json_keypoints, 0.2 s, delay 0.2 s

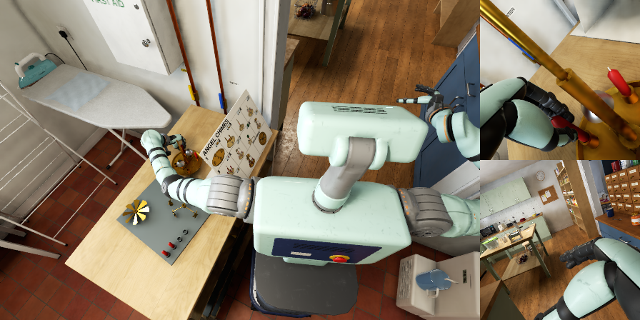R 436 -323 1301, 71 60 -37, 65 -76 3, 81, tips 13 -10 103, 18 89 104, 3 90 105. L 433 573 929, 4 -8 -100, -87 48 -8, 6, tips 13 -30 105, 20 -48 106, 5 -50 105. Base. Camera -234 143 1871, 54 11 -83, 11 -99 -6
{"right": {"points": [350.7, -394.8, 1345.6, 403.6, -285.0, 1299.8, 469.0, -361.4, 1302.8], "thumb": [12.6, -10.3, 103.3], "index": [17.8, 89.0, 104.3], "middle": [3.4, 89.6, 105.3]}, "left": {"points": [427.9, 582.0, 1048.2, 421.7, 578.9, 927.7, 444.5, 566.3, 929.7], "thumb": [13.3, -30.4, 104.8], "index": [20.3, -48.4, 105.8], "middle": [5.5, -49.8, 105.0]}, "base": [0.0, 0.0, 0.000]}

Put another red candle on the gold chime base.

{"right": {"points": [350.8, -394.8, 1345.5, 403.7, -285.1, 1299.6, 469.1, -361.4, 1302.7]}, "left": {"points": [430.2, 583.5, 1031.1, 424.9, 577.3, 911.0, 442.4, 567.7, 912.4], "thumb": [13.5, -35.3, 103.5], "index": [19.6, -45.8, 105.0], "middle": [5.5, -48.3, 104.5]}, "base": [0.1, 0.0, 0.000]}
